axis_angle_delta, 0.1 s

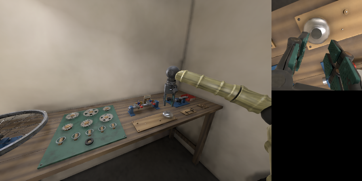R 696 -393 117, 1 0 -100, 40 92 0, 41. Base. Head -12 19. Camera 142 -21 436, 92 -20 -33, -21 -98 0

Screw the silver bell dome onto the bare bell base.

position: -0.4 -0.4 -1.1; rotation: 0.02 0.01 1.00 2.5
base: 0.0 0.0 0.0
head: 0.1 0.0
